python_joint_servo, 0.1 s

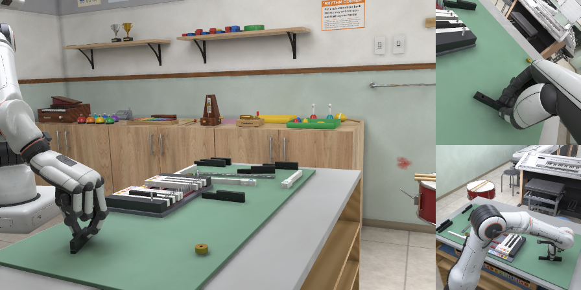R joints 51 17 107 34 49 -99, 513 -361 44, 1 0 -100, 100 7 1, 7, tips 21 50 176, 34 77 178, 9 79 178, -14 57 87, -30 57 78. Torso joints 385. Base. Camera 999 -1211 387, -19 97 -17, 98 18 -4
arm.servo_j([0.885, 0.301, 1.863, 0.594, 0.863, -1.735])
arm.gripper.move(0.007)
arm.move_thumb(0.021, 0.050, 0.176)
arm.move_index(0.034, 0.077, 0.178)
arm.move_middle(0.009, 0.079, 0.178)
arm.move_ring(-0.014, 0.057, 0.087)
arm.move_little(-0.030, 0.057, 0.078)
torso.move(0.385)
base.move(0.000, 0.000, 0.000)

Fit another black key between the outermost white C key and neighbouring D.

arm.servo_j([0.885, 0.300, 1.862, 0.593, 0.864, -1.733])
arm.gripper.move(0.000)
arm.move_thumb(0.023, 0.069, 0.170)
arm.move_index(0.032, 0.067, 0.174)
arm.move_middle(0.009, 0.069, 0.174)
arm.move_ring(-0.015, 0.058, 0.084)
arm.move_little(-0.030, 0.058, 0.075)
